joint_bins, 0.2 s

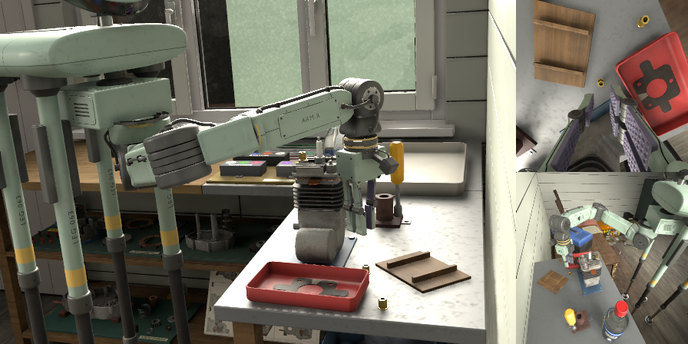R joints 33 103 -80 103 105 -97 -95, 682 162 110, 0 -1 -100, -23 -97 1, 24. Torso joints 614. Base. Camera 1313 -813 536, -65 71 -26, 75 66 -8

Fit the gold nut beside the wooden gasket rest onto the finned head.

129 118 119 135 116 136 119 50 128 128 128 128
